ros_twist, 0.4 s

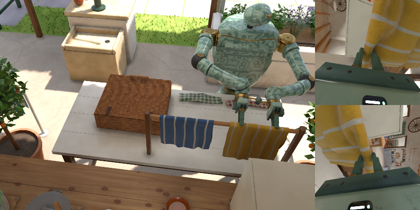R 729 -62 343, 91 1 -41, 41 -2 91, 25. L 729 108 341, 98 -1 -17, -17 -1 -98, 24. Base. Camera 1700 -346 1474, -68 -10 -73, -14 99 0

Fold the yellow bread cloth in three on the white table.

right_twist: {linear: {x: -0.001, y: -0.001, z: 0.000}, angular: {x: 0.00, y: 0.00, z: 0.00}}
right_gripper: {position: 0.021}
left_twist: {linear: {x: 0.000, y: 0.000, z: 0.000}, angular: {x: 0.00, y: 0.00, z: 0.00}}
left_gripper: {position: 0.020}
cmd_vel: {linear: {x: 0.000, y: 0.000}, angular: {z: 0.000}}
